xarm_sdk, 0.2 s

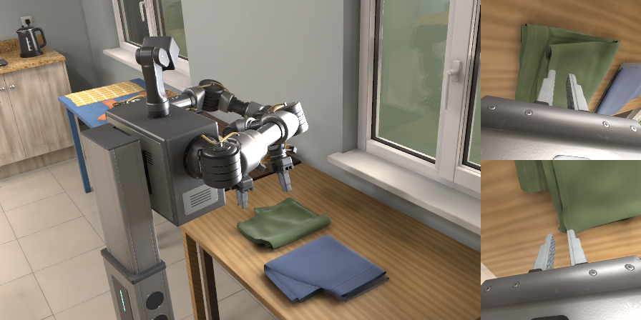R 371 69 857, 0 0 -100, -17 -99 0, 22. L 560 29 861, -6 -37 -93, -15 -91 38, 20. Base. Camera -638 -1284 1836, 54 72 -43, 77 -63 -8
right.set_servo_cartesian([371.4, 69.3, 857.0, 179.8, 0.2, -9.7])
right.set_gripper_position(168)
left.set_servo_cartesian([559.9, 29.0, 861.1, 157.8, 0.0, -9.4])
left.set_gripper_position(151)
base.move(0.0, 0.0, 0.0)

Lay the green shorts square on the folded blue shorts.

right.set_servo_cartesian([371.7, 66.7, 856.9, 179.9, 0.2, -9.7])
left.set_servo_cartesian([559.7, 26.0, 860.9, 158.0, 0.1, -9.4])
base.move(0.1, 0.0, -5.5)
